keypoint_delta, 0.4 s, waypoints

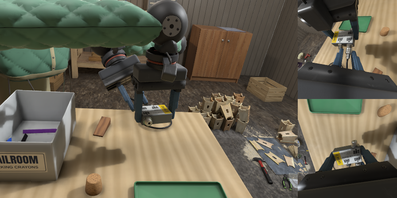R 43 265 452, 1 100 -4, -94 0 -34, 75. L 0 267 504, 54 60 -59, -84 45 -30, 25. Camera 372, 5 44 89, 99 -10 0

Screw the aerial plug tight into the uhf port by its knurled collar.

R501500501487499495511499504 L570502526358457450357540448
